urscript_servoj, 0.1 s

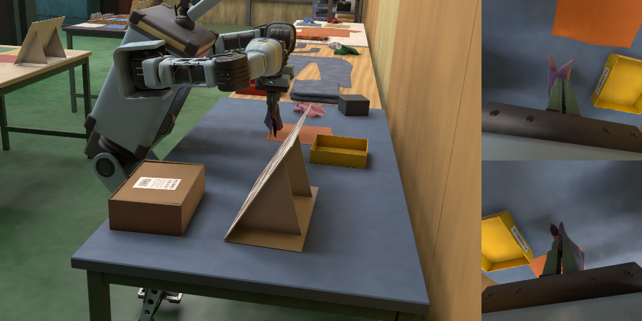R joints 124 31 -88 111 100 -84 -5, 440 -66 170, 1 17 -99, -100 7 0, 5. L joints 125 19 -86 102 100 -95 -10, 443 28 187, -1 0 -100, 100 -8 -1, 2. Torso joints 417. Base. Camera 652 -1950 662, -15 93 -34, 98 18 3
servoj([2.1592, 0.5382, -1.5315, 1.9431, 1.7411, -1.4634, -0.0913]) # right
rq_move(244) # right
servoj([2.1740, 0.3262, -1.4939, 1.7772, 1.7496, -1.6633, -0.1811]) # left
rq_move(250) # left
set_torso([0.417])
set_base([0.000, 0.000, 0.0000])

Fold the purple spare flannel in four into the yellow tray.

servoj([2.1627, 0.5351, -1.5308, 1.9492, 1.7406, -1.4651, -0.0817]) # right
rq_move(240) # right
servoj([2.1758, 0.3334, -1.4923, 1.7904, 1.7502, -1.6640, -0.1755]) # left
rq_move(245) # left
set_base([0.006, -0.005, 0.0005])
